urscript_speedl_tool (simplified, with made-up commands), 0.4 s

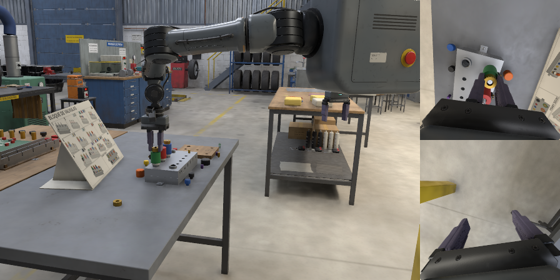R 564 280 1645, 0 100 0, -96 0 -29, 94. L -200 357 1362, 0 100 0, -99 0 15, 26. Base. Camera 485, 0 23 97, 100 -2 0

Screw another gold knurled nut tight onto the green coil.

right: speedl(in_tool([0.000, 0.000, 0.000, 0.00, 0.00, 0.00]), a=5)
right: rq_move(0)
left: speedl(in_tool([0.000, 0.002, 0.001, 0.00, 0.00, 2.18]), a=5)
left: rq_move(211)
set_base([0.000, 0.000, 0.000])
